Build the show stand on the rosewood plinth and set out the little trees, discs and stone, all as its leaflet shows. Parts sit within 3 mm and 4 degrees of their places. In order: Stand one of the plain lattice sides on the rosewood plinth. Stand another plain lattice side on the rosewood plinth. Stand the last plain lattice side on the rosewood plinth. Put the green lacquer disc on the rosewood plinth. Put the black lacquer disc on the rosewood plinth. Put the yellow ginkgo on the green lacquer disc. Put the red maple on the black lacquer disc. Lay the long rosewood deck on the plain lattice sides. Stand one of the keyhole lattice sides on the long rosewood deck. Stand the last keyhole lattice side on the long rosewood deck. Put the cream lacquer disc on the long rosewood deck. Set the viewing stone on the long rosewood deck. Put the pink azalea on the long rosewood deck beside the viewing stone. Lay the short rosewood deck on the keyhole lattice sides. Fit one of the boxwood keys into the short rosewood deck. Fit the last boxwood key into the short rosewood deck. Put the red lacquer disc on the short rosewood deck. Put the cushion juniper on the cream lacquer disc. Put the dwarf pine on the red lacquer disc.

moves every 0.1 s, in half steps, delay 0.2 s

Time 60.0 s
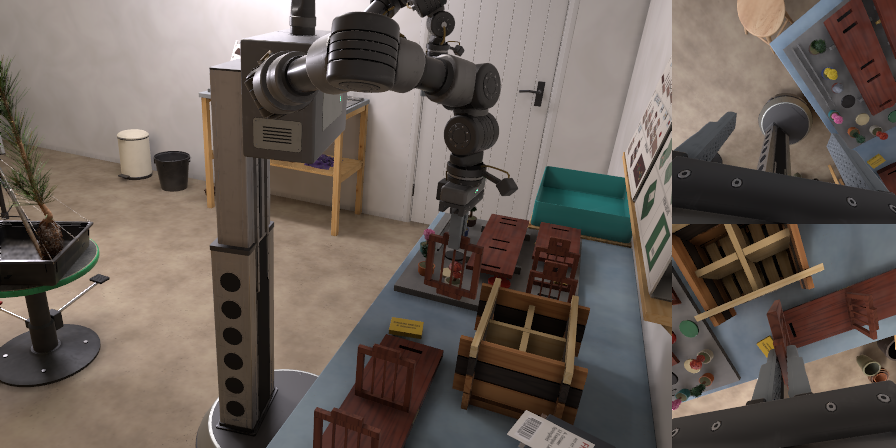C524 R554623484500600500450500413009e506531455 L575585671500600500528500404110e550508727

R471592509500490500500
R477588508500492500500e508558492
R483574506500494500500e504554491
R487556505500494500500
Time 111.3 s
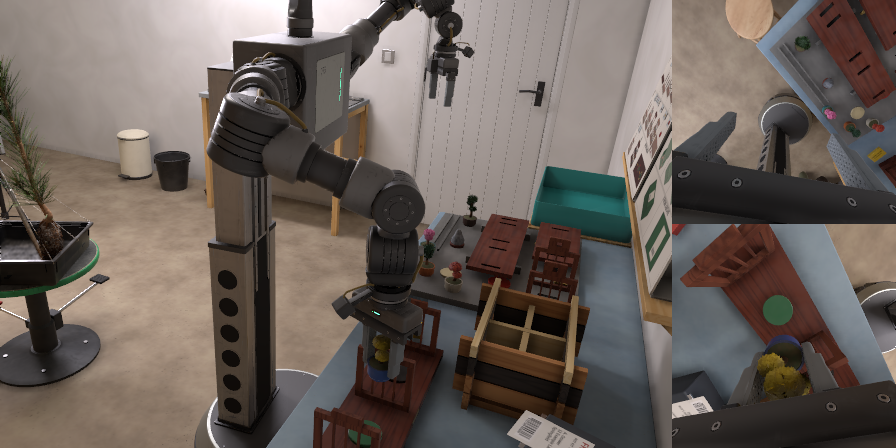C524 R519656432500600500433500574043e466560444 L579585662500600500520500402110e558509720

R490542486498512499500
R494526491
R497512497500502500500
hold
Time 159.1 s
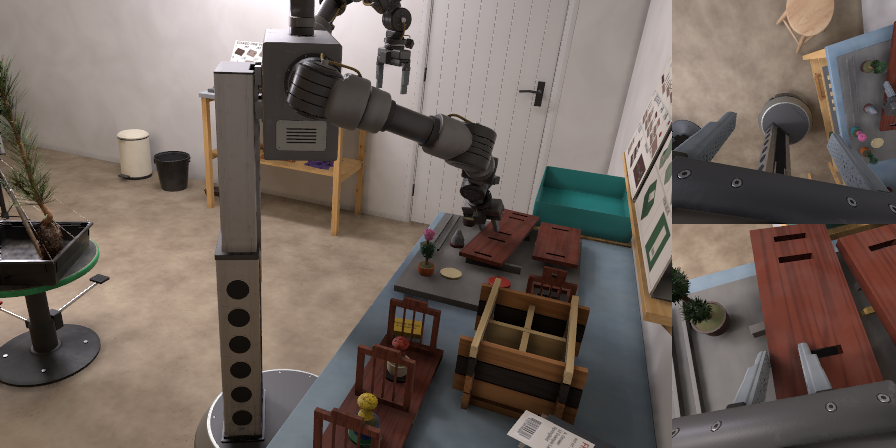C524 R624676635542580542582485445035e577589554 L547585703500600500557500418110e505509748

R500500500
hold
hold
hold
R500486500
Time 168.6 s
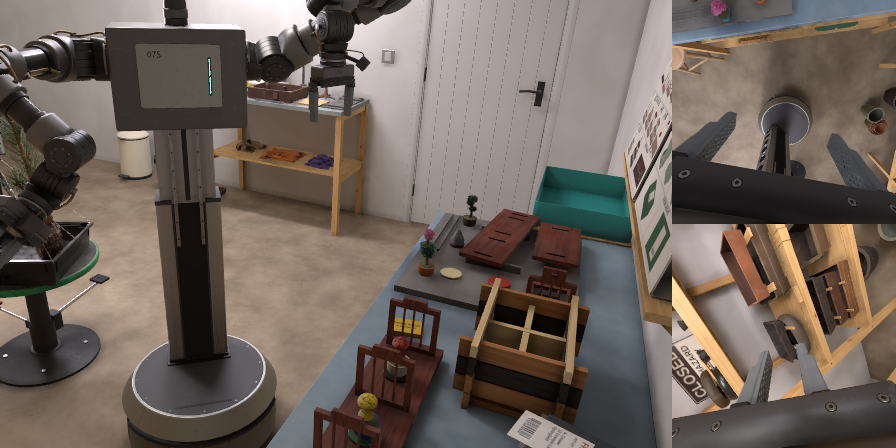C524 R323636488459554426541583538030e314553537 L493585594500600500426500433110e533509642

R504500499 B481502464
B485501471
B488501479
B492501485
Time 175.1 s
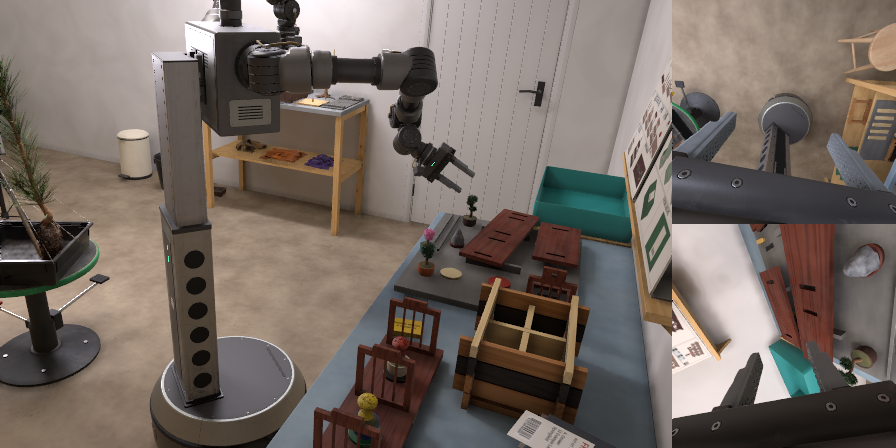C524 R603642634585546475460588526068e552563618 L457585775500600500582500443110e402509803

R532572490487500481500e482598511
R524566490493500487500e485580489
R520556491e490552484
R517550494e492538485
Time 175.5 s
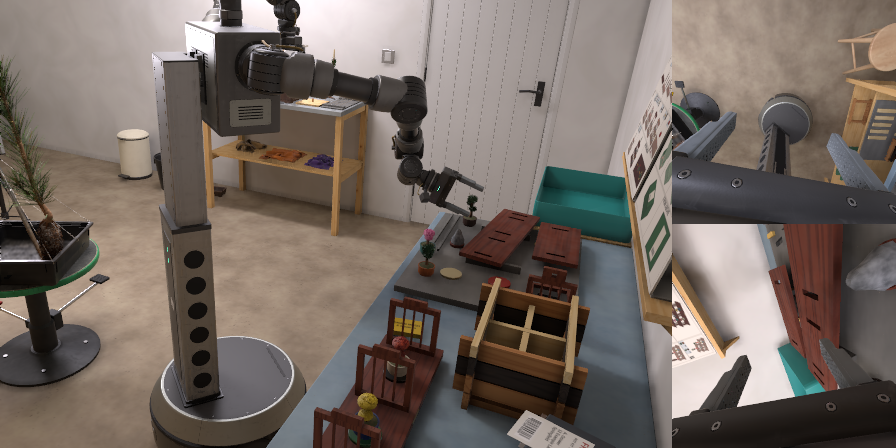C524 R610656632591530470474595517084e548582621 L457585775500600500582500443110e402509803

R512538497500498500500e494524491
R508528498e496518491
R504514499
hold
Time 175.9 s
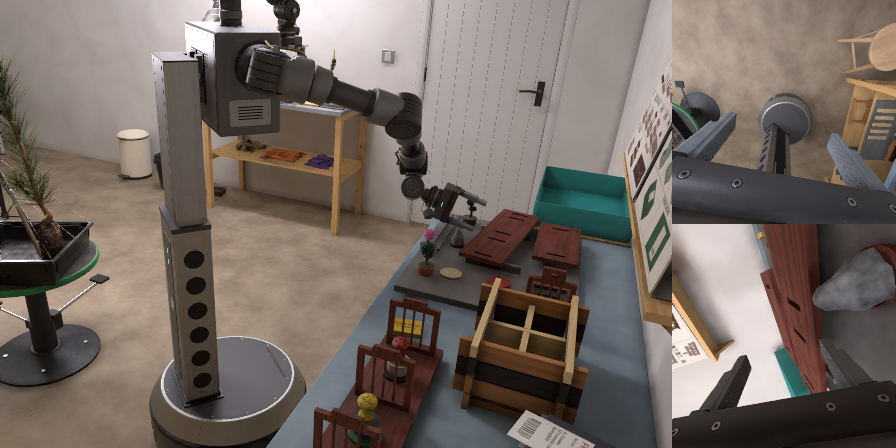C524 R613665630591528470476596516084e547588620 L457585775500600500582500443110e402509803

hold
hold
hold
hold
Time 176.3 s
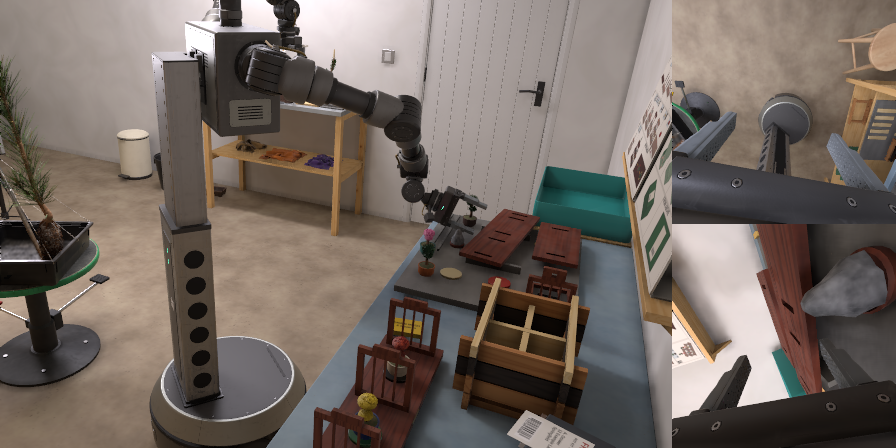C524 R614666630591528470476596517084e547589619 L457585775500600500582500443110e402509803

R500502500
R500502498
hold
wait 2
R508506498
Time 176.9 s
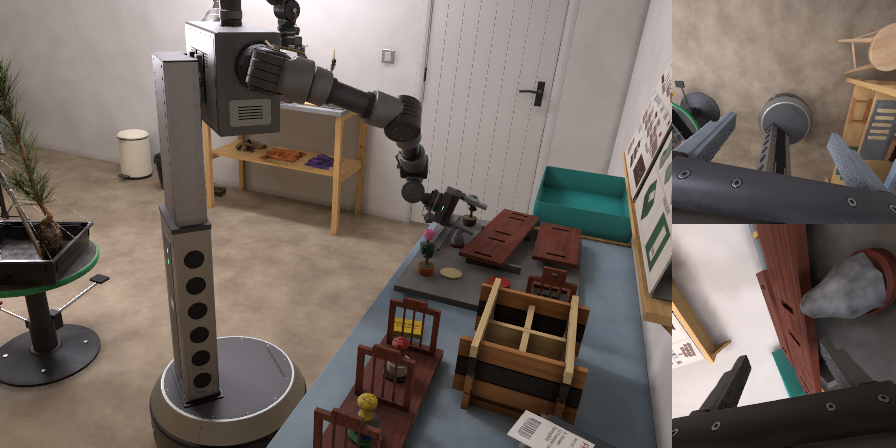C524 R614667630591528470476596517084e547589619 L457585775500600500582500443110e402509803

R515512496
R525514494e499508494
R529512491e500506485
R532510488e499508482
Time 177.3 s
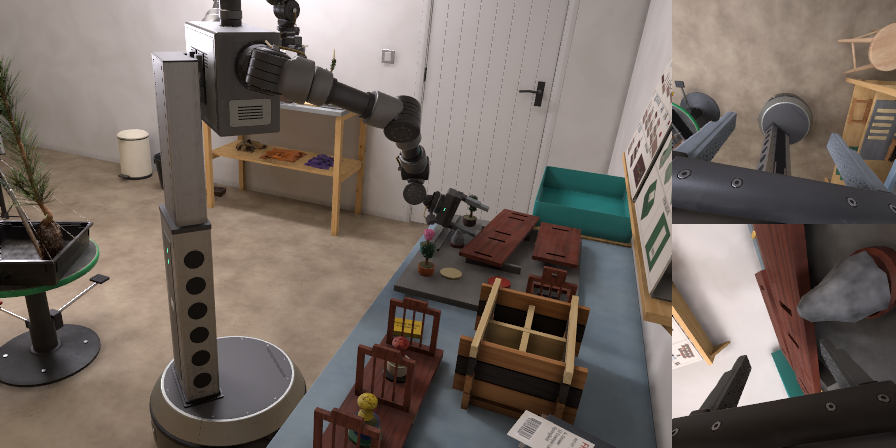C524 R617669629591528470476596516084e546590619 L457585775500600500582500443110e402509803

R530508488e498508486
R527508491500500500500e499508488
R519506493
R512504497
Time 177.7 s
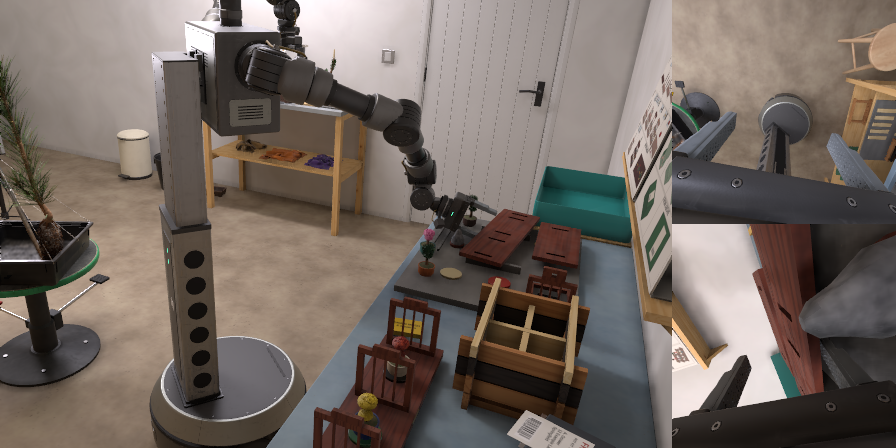C524 R623671627591528470476596516084e546592617 L457585775500600500582500443110e402509803

hold
hold
R498500500500500500460
R500500500500500500460
R500500500500500500460
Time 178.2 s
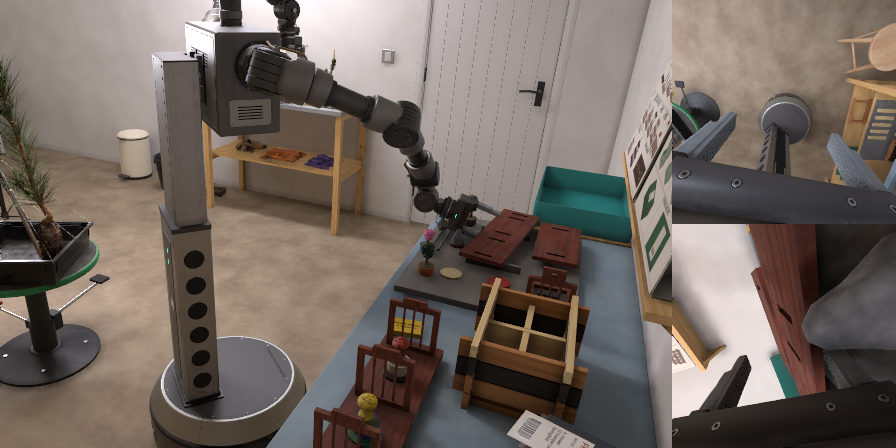C524 R624671627591528470476596516084e546592616 L457585775500600500582500443110e402509803

hold
R500498498500500500460
R500498498500500500460
R500498498500500500460
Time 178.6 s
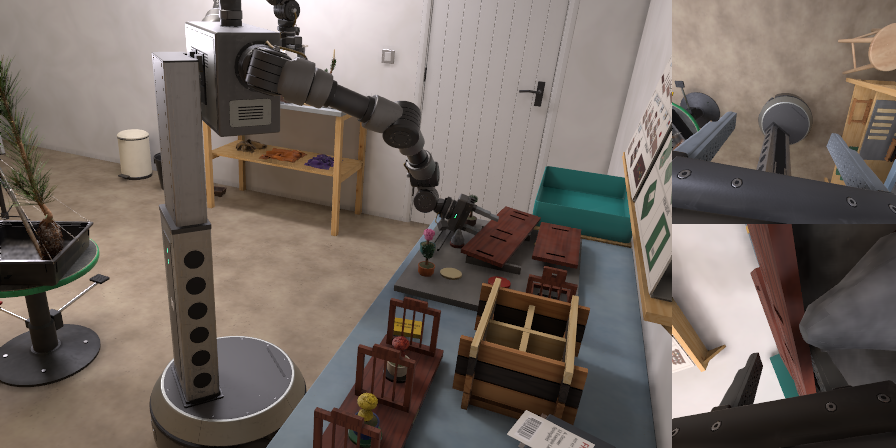C524 R624671627591528470476596516044e546592616 L457585775500600500582500443110e402509803

R500498500500500500460
R500498500500500500472
hold
hold
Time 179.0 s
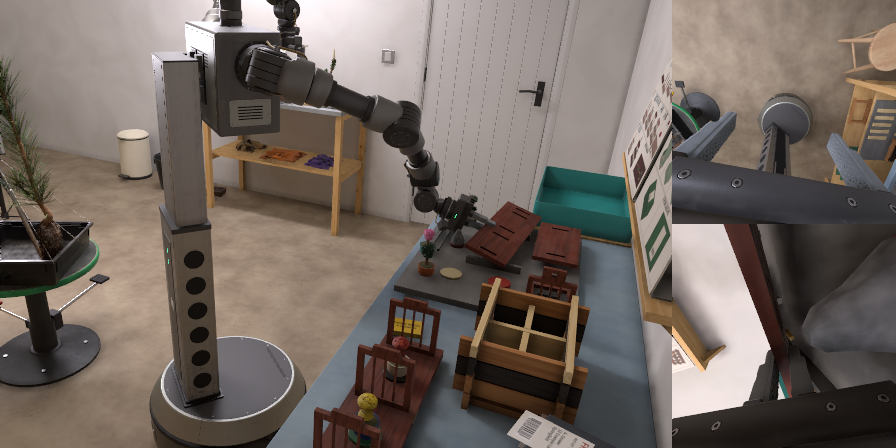C524 R624670627591528470476596516012e546592616 L457585775500600500582500443110e402509803

hold
hold
R498496500
R498488500e507488480
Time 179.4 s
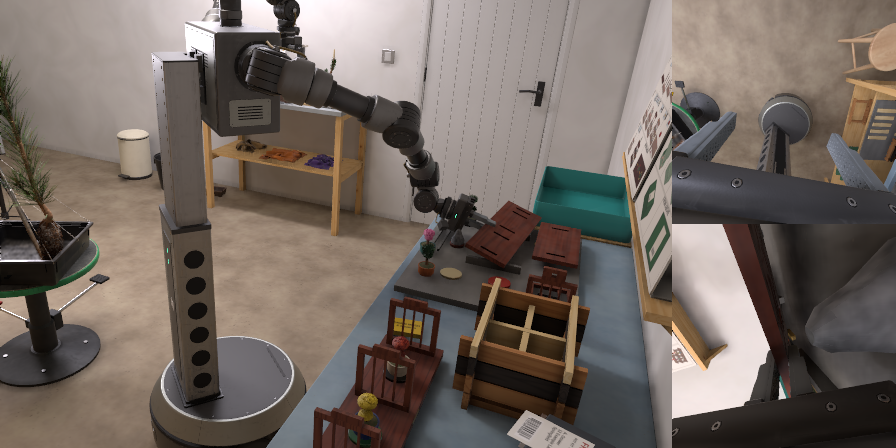C524 R624671627591527470477596515012e546593617 L457585775500600500582500443110e402509803

R500480500e510482475
R502472500e508484475
R502472500
R500476500
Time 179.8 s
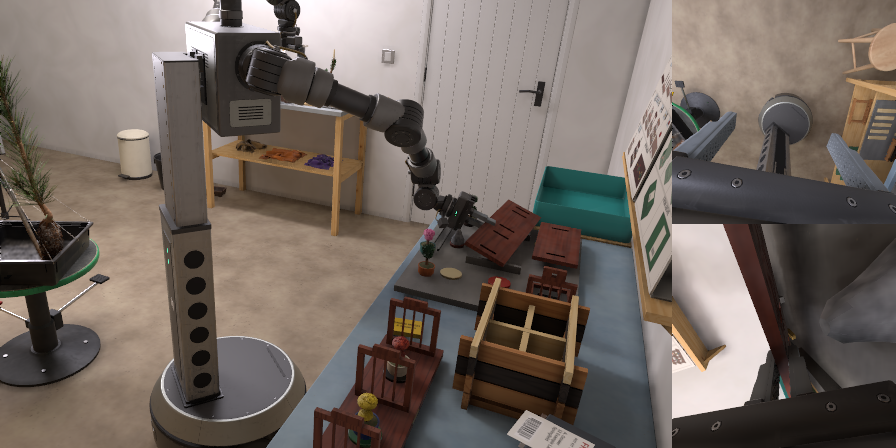C524 R624667627591530470474595516012e547590613 L457585775500600500582500443110e401509803

hold
hold
hold
R498496500499500496500
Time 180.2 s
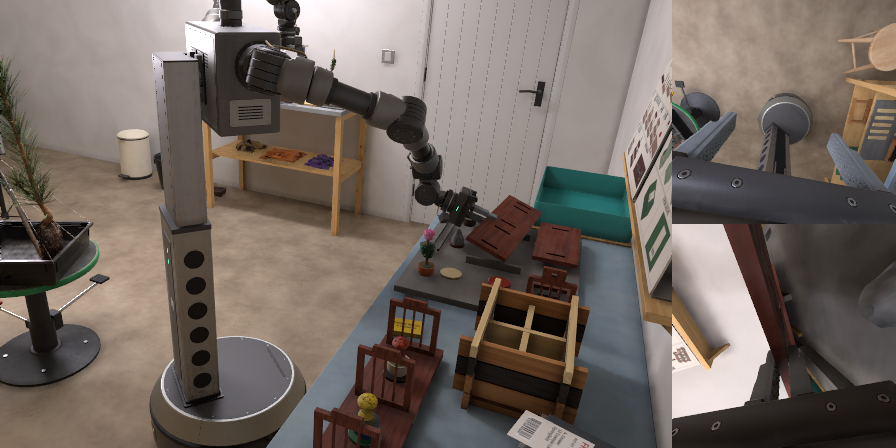C524 R624666627591529470475595516012e548588611 L457585775500600500582500443110e402509803

R498496500e499508480
Re498514459
Re495518448
Re493520450
Re491522455
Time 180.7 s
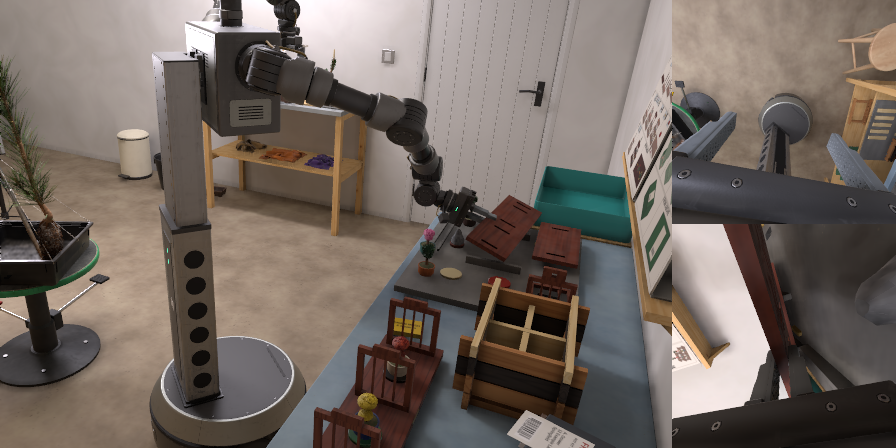C524 R624665627591529470475596516012e547590605 L457585775500600500582500443110e402509803

Re490522459
Re489522464
Re488526468
Re487526472
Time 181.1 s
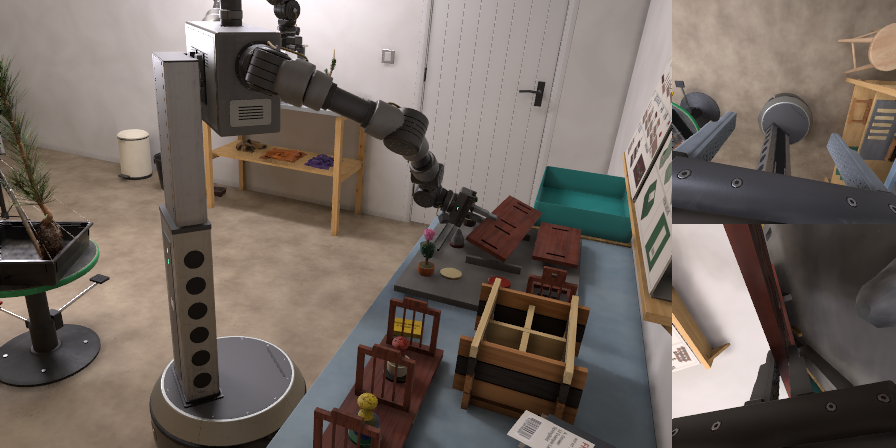C524 R624665627591529470475596516012e545595597 L457585775500600500582500443110e402509803

Re484528479
Re483530484
Re482532488
Re481534490
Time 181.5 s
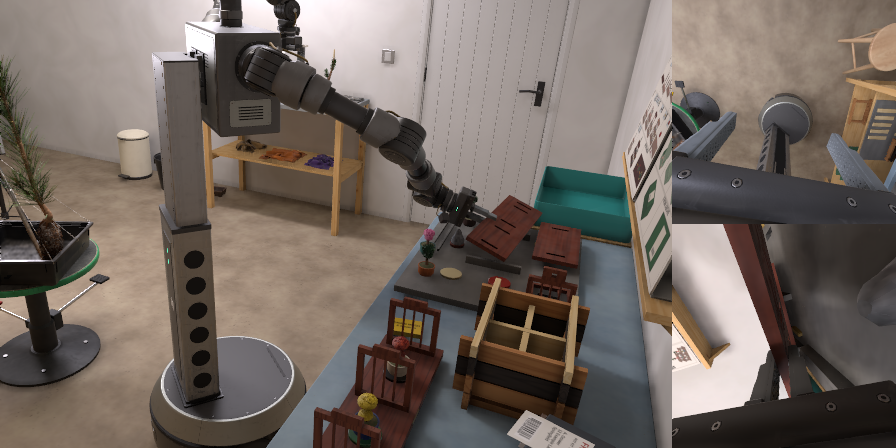C524 R624665627591529470475596516012e542600592 L457585775500600500582500443110e402509803

Re478536495
Re475540500
Re474540505
Re473544507
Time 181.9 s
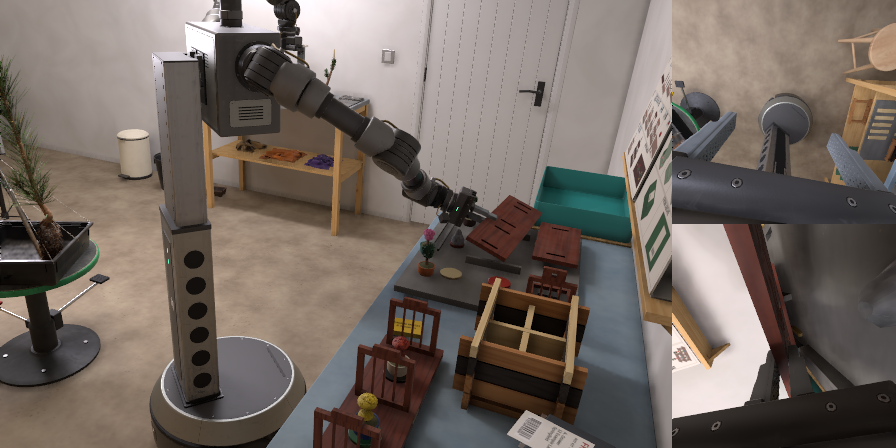C524 R624665627591529470475595516012e538607591 L457585775500600500582500443110e402509803

Re471544509
Re468546512
Re465546517
Re464546522
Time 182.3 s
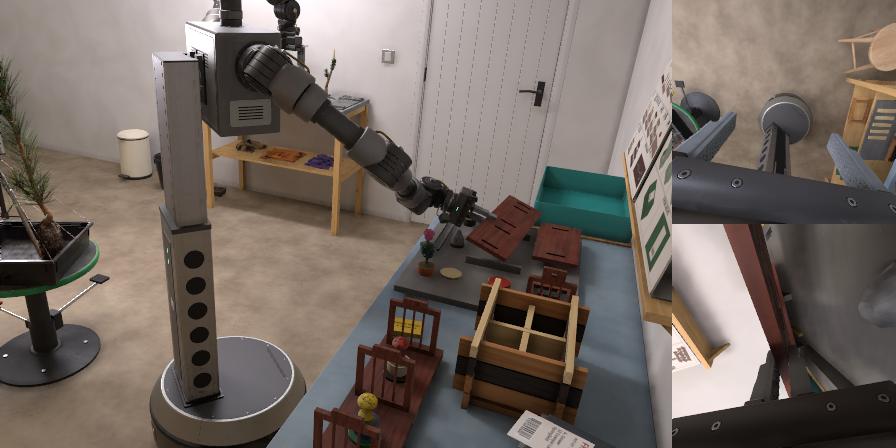C524 R624665627591529470475595516012e533616592 L457585775500600500582500443110e401509803

R498496500e468540521
R498492500e483522513
R498486500
R498476500
